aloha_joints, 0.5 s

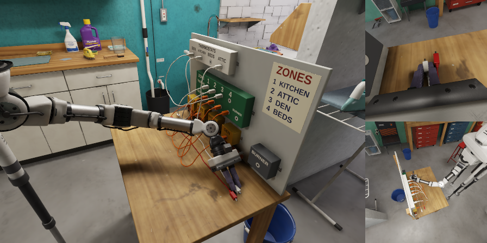R joints -27 63 80 66 77 58 60, 863 -249 17, 6 -75 -66, -100 -9 0, 13. Torso joints 609. Base. Camera 494 -615 585, 34 78 -52, 91 -40 0
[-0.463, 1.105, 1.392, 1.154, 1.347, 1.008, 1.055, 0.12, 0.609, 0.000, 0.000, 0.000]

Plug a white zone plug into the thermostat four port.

[-0.449, 1.184, 1.415, 1.337, 1.403, 0.964, 0.810, 0.00, 0.609, 0.000, 0.000, 0.000]
